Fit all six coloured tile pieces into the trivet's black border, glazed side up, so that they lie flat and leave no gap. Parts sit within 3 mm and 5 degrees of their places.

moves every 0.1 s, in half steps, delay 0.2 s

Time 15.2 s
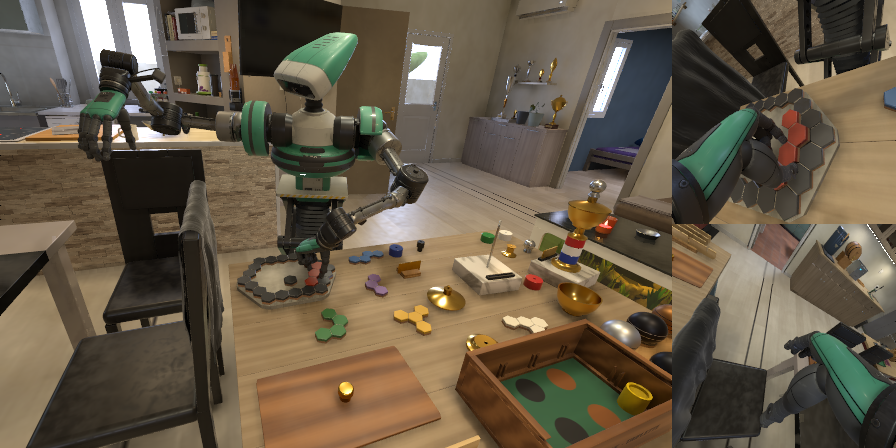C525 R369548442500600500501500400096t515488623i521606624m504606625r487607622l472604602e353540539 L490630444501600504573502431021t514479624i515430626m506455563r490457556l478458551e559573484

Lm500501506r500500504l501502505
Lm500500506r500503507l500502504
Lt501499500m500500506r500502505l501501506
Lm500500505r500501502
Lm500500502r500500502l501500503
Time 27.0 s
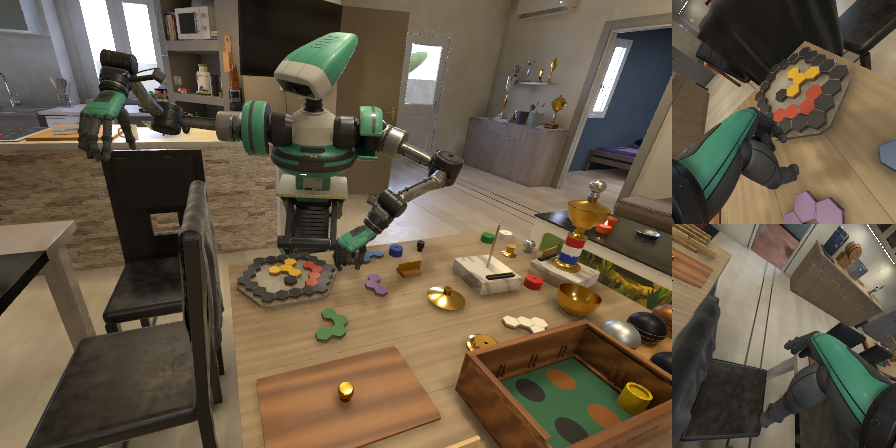C525 R369548442500600500501500400096t515488623i521606624m504606625r487607622l472604602e353540539 L517624442500600500597500523025t515482624i515427625m506457574r490460566l479461559e594565507

L551518492500502498500
L526516496
hold
hold
hold
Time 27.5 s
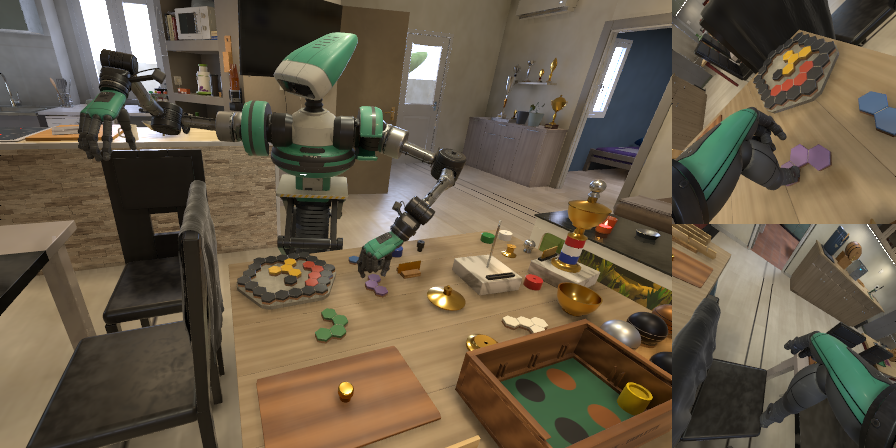C525 R369548442500600500501500400096t515488623i521606624m504606625r487607622l472604602e353540539 L532628440500600500598500521029t515484625i515423625m506457575r490460566l479461560e598564512

L499512502500504500500
L499526502
L500534502500504500500
L500532500
L500526500
L500520502
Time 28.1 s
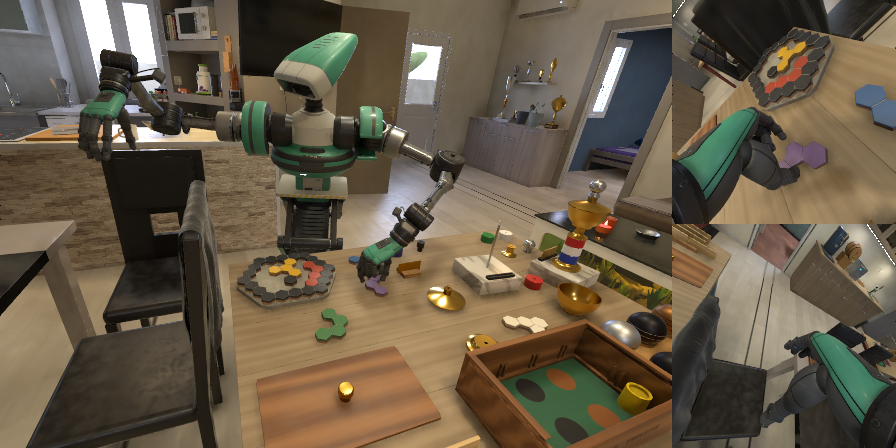C525 R369548442500600500501500400096t515488623i521606624m504606625r487607622l472604602e353540539 L532633440500600500598500519029t515484625i515423625m506457575r490460566l479461560e597566512

hold
L500504500
hold
Lt500493500i500505500
Lt500487500i500511500
Li500512500
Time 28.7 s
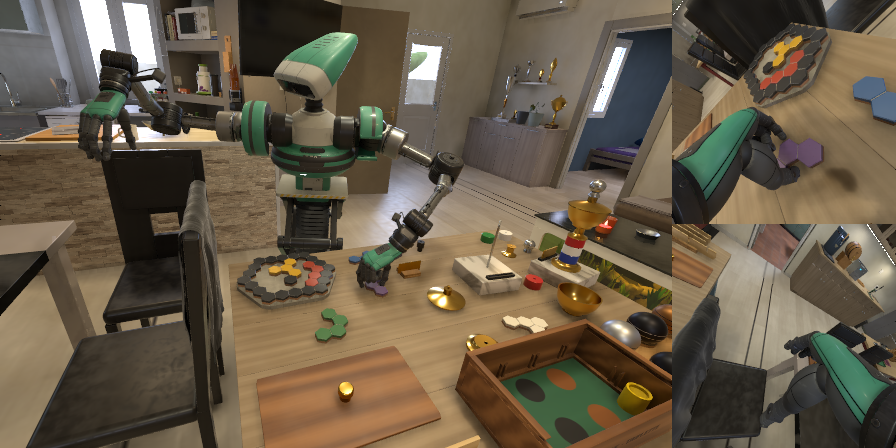C525 R369548442500600500501500400096t515488623i521606624m504606625r487607622l472604602e353540539 L532636440500600500598500519028t515483625i515423625m506457575r490460566l479461560e596567512

Lt500495499i500504499m500500499r500500499l500500499
Lt501491497i501509497m500500497r500500497l500500498
Lt501485496i502514496l501500497
Lt501485496m500500497r500500497
Lt501484496i502515496m500500497r500500497l501499497
